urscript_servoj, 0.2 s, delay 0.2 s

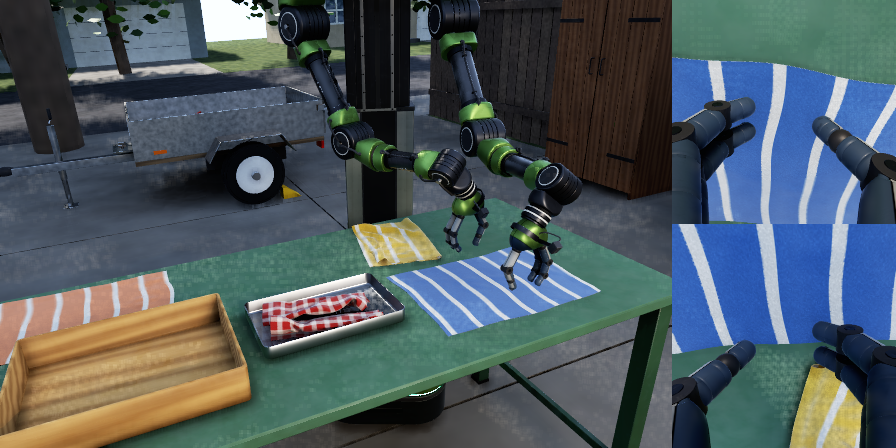R joints -45 25 68 38 -80 107, 432 227 73, 0 0 -100, 43 -90 0, 47, tips 0 -32 146, 12 31 147, -12 32 147. L joints 17 29 63 39 -85 97, 646 322 73, 0 0 -100, 43 -90 0, 46, tips 0 32 146, 12 -31 147, -12 -31 147. Torso joints 698. Base. Camera 1707 -30 673, -92 -7 -39, -6 100 -5
servoj([-0.7896, 0.4446, 1.1789, 0.6598, -1.3960, 1.8692]) # right
rq_move(161) # right
set_thumb([0.000, -0.032, 0.146]) # right
set_index([0.012, 0.031, 0.147]) # right
set_middle([-0.012, 0.032, 0.147]) # right
servoj([0.2974, 0.4984, 1.0956, 0.6888, -1.4861, 1.6941]) # left
rq_move(161) # left
set_thumb([0.000, 0.032, 0.146]) # left
set_index([0.012, -0.031, 0.147]) # left
set_middle([-0.012, -0.031, 0.147]) # left
set_torso([0.698])
set_base([0.000, 0.000, 0.0000])

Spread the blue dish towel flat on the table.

servoj([-0.7893, 0.4477, 1.1544, 0.6623, -1.3800, 1.8561]) # right
rq_move(158) # right
set_thumb([0.000, -0.033, 0.146]) # right
set_index([0.012, 0.032, 0.147]) # right
servoj([0.2984, 0.5052, 1.0641, 0.6902, -1.4684, 1.6783]) # left
rq_move(158) # left
set_thumb([0.000, 0.033, 0.146]) # left
set_index([0.012, -0.032, 0.147]) # left
set_base([0.000, 0.000, -0.0001])
